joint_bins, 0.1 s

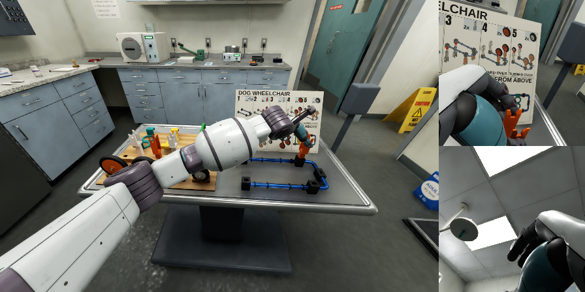R joints 49 27 45 94 141 -72 -54, 599 -557 308, 57 81 13, 0 -16 99, 50, tips 22 23 153, 30 93 155, 6 93 155. L joints 101 8 -67 86 38 -54 89, 837 -321 134, 0 -72 -69, -100 2 -1, 34, tips 25 -31 153, 35 -85 155, 9 -85 154. Torso joints 291. Base. Head 3 36. Camera 262 5 511, 81 4 -59, 5 -100 0

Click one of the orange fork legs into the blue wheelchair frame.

128 128 128 128 128 128 128 109 128 128 128 128 128 128 128 128 128 128 128 128 128 128 128 128 99 127 131 128 128 126 128 128 124 128 128 128 128 128 128 128
